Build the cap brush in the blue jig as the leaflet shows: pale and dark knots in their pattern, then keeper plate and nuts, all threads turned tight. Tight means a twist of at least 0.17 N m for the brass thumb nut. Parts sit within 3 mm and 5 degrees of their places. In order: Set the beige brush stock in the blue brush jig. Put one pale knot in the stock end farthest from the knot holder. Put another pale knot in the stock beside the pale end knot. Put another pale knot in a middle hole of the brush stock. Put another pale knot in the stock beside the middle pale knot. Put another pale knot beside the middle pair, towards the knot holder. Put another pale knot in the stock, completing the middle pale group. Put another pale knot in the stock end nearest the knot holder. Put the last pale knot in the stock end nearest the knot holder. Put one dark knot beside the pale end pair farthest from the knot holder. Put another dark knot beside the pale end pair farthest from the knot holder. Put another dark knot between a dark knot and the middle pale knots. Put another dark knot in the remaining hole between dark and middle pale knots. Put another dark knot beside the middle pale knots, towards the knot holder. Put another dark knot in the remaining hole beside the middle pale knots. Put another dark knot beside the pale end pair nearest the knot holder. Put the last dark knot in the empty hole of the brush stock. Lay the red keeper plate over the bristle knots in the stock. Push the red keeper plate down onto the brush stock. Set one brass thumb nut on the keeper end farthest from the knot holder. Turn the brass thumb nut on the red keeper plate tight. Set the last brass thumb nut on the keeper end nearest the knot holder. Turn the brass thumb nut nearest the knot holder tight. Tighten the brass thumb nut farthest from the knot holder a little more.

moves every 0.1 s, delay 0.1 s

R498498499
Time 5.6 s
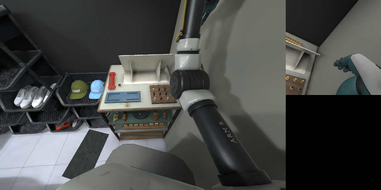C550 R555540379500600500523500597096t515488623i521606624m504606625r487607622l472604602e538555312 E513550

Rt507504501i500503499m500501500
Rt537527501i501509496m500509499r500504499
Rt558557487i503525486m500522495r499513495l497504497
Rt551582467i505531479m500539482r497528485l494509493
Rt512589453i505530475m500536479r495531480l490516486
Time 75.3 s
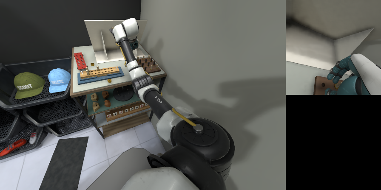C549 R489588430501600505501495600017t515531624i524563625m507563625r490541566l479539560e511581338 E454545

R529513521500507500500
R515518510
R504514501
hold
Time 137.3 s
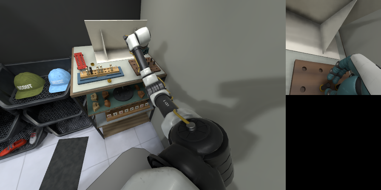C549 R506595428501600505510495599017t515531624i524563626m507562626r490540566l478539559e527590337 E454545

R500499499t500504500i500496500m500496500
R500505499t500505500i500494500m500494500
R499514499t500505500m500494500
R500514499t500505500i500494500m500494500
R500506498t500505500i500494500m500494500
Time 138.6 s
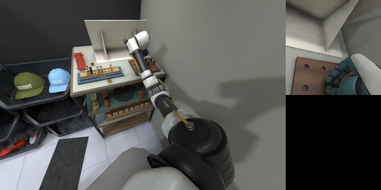C549 R506599428501600505510495599004t515536624i524555626m506554626r490540561l479540555e528592336 E454545

R500488498
R500485499r500501498l500501498
R500478498
R499469498
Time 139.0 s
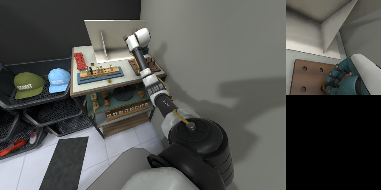C549 R506594428501600505510495599004t515537624i524555626m506554625r490540559l478540553e527589337 E454545

R491462493500499500500r500501499l500501499
R480460487500496500500
R465471479500493500500
R454485474500491500500i499495498m500497499r499501499
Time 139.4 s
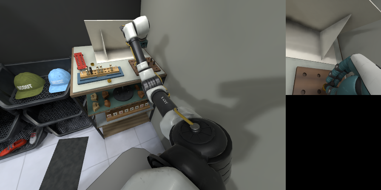C549 R498581424500600505506495600004t515537624i524555626m506554625r490541558l478541552e519584339 E454545

R449497471500490500500
R447498470500490500500
R448499470500490500500
R447498469500489500500t500505499i499497499m500498499
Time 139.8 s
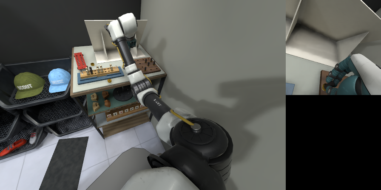C549 R478580413500600505492495600004t515537624i524555625m506555626r489542557l478541552e505587333 E454545

R448498470500489500500r500500501l501499501
R449498470500490500500t500506499
R448498470500490500500r500500502
R448499470500489500500
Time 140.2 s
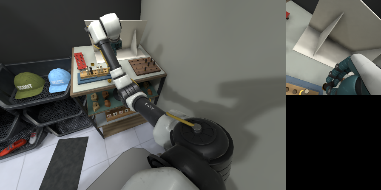C549 R458580402499600505478495597004t515536625i524555626m506555626r490542559l479541553e492587325 E454545

R447498470500489500500
R448499470500490501500
R455507474500491501500
R464519479500492500500
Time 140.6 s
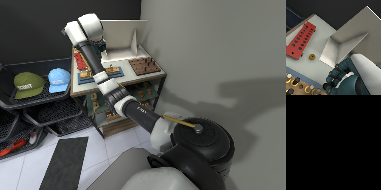C549 R437581391498600505464494593004t515536625i524555626m506555626r490542559l479540553e480586316 E454545

R479526487
R491526493
R499516498
hold
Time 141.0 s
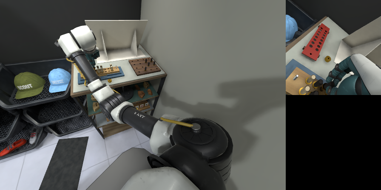C549 R432591388498600505461495592004t515536625i524555626m506555626r490542559l479540553e480591311 E454545

hold
hold
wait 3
R501497499
hold
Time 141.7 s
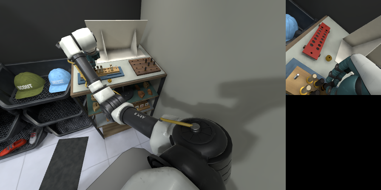C549 R432591388498600505461495592004t515536625i524555626m506555626r490542559l479540553e480591311 E454545

hold
hold
R499499498
R499501498501499499500
R499504498501499498500
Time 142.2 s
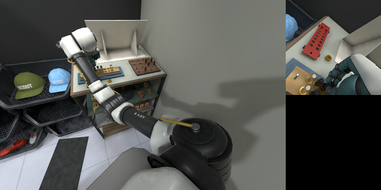C549 R432591388498600505461495592004t515536625i524555626m506555626r490542559l479540553e480591311 E454545

R500505499
R500505499
R501504499
R501504498
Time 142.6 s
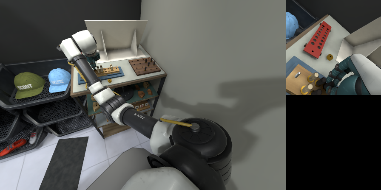C549 R432594388500600506460495591004t515536625i524555626m506555626r490542559l479540553e480593310 E454545

R500503499
R500502499
hold
Rt501507498l500500501
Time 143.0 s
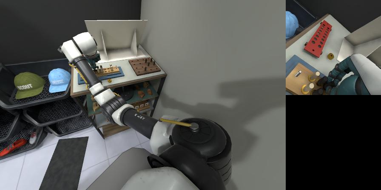C549 R432595388500600506460495591004t515536625i524555626m506555626r490542559l479540553e480593310 E454545

Ri499496499
Rt501508498m500497499r500500499l500501500
Rt501503499i499498499m500498499r500500499l500500499
Rt500499500i500500499m500501500r500500499
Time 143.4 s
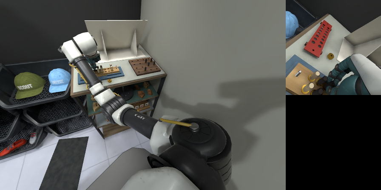C549 R432595388500600506460495591004t515537625i524556626m506555626r490542559l478541553e480593310 E454545

Rt500497500i500502500m500502500r500500501
Rt500496500i500504500m500505500r500500501
R500499498t500494500i500507500m500508500r500500502l501500502
Rt500496500r500498503l500500503
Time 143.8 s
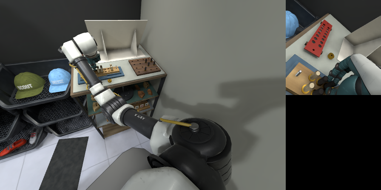C549 R432596388500600506460495591012t515532625i524559625m506560625r490542560l478540553e480593310 E454545

Rt500498500m500503500r500498504l500500503
Ri500501500l500500503
R500490499r500500502
R500478499r500500502
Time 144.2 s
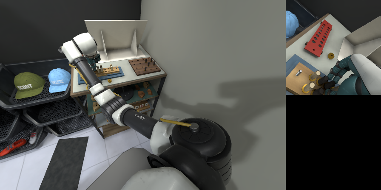C549 R432595388500600506460495591018t515530625i524563625m506563625r490540564l478540557e480593310 E454545

R511470501501502500500t500501500l500500501
R527473504500503500500r500500502
R543483507500505500500
R552492509500506500500
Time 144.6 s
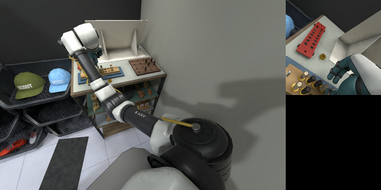C549 R441586390500600506463494593017t515531625i524563625m506563625r490540566l478540558e483591315 E454545

R555499510500507500500l501499501
R555500510500506500500
R555500510499506500500
R554500509499506500500
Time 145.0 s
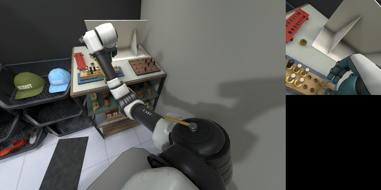C549 R463586394500600506472494596017t515531625i524563625m506563625r490540566l479539559e497597322 E454545

R555500510500507501500
R554500510500507501500l500500501
R555500510500506500500
R555500510500506500500
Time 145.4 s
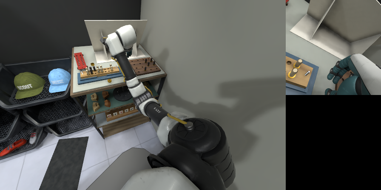C549 R484587399499600506481494598017t515531625i524563625m506563625r490540566l478539560e518600329 E454545

R555500510500506500500
R554500510500507500500
R552502509500507500500
R549506508500506500500
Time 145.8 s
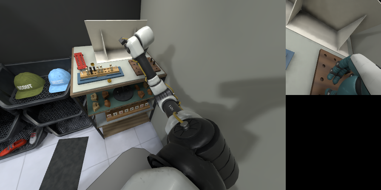C549 R506588403500600506490494599017t515531625i524563625m506563625r490540566l478539560e548596333 E454545

R536512506500504501500
R520517503
R506514500
R500506499
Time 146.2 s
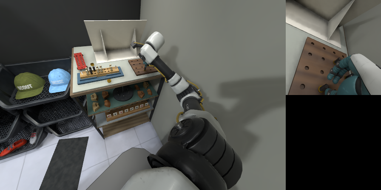C549 R515594405499600505493495600017t515531625i524563625m506563625r490540566l478539560e569587330 E454545

hold
hold
hold
R501508499t500506500i500495500m500495500
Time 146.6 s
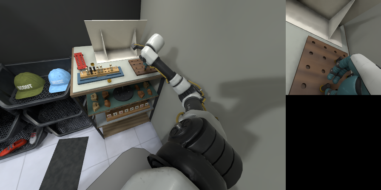C549 R515595405499600506493494600017t515531625i524563625m506563625r490540566l478539560e571587330 E454545

R501517499
R500515499t500506500i500495500m500495500
Rt500506500i500495500m500494500
R499498499t500504500i500495500m500495500
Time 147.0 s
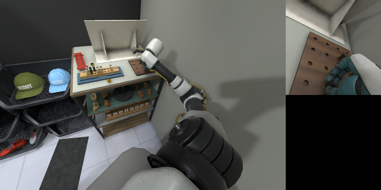C549 R516600406499600506493494600006t515537625i524558626m506557626r490540566l478539560e572588329 E454545

Rt500502499i500499499m500499499
Rt501507497i499498499m500498498r500501499l501500499
Rt501510496i499498498r500500497l501500497
R500497499t501509497i499497499m500497498
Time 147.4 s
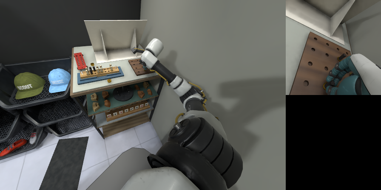C549 R516600406499600505493494600004t515538624i524557626m506556625r490540565l479540559e572588329 E454545

R500495498i499496499r500500497
R500492498t501507498i499495499m499496498r500500497l500500498
R499491499l500500498
R499488499r500500497l500500498
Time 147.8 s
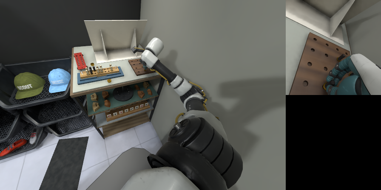C549 R516598405499600506493494600003t515539624i524557626m506556625r490540562l479540556e572587329 E454545

R500486499t501506498m500497499r500501497l500501498
R500476498t501505499i499497499r500501498
R498468498r500501499
R488461495500499500500r500501500
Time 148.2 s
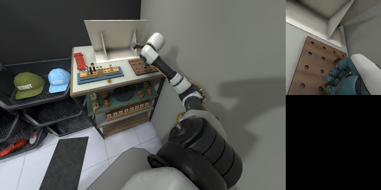C549 R515590405499600506493494600004t515538625i524557626m506556625r490541559l478541554e568586331 E454545

R475462492500497500500m500498499
R458473487500495499500
R447487483500494499500t501507498i499496499
R442497481500493500500t501508497r500501499
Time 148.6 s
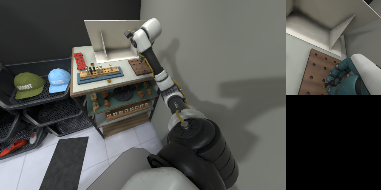C549 R501580401499600505487495599004t515538625i524557626m506556625r490541559l478541554e538594335 E454545

R443499481501493500500t501507497l500500499
R443498482501493500500t500505498
R442498482500493500500
R442498482500493500500r500500501l501500501
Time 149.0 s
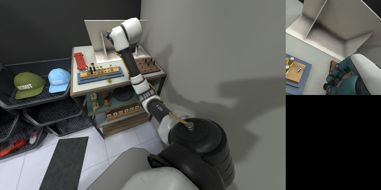C549 R482580395498600506479494598004t515538624i524557626m506556625r490542558l478541553e516597331 E454545

R442499481500493500500
R442499482501493500500
R443499482501493500500
R443498482501494500500
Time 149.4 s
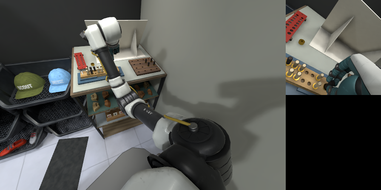C549 R456580388498600506469494595004t514538624i524557626m506556625r490542559l479541554e490594319 E454545

R444500482500494501500
R452509485500494501500
R463520488500495501500
R480527493
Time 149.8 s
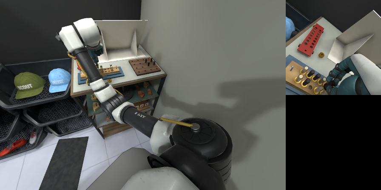C549 R437584382497600506461494592004t514538624i524557626m506556625r490542560l479541554e480592310 E454545

R492524496
R500515499501500500500
hold
hold
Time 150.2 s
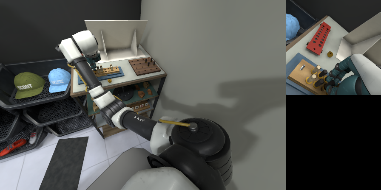C549 R435591382497600506461493592004t514538624i524557626m506556625r490542560l479541554e480596307 E454545

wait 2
R500498498500500501500
R500499497500500502500
R501501497500500503500
R501502498500500504500
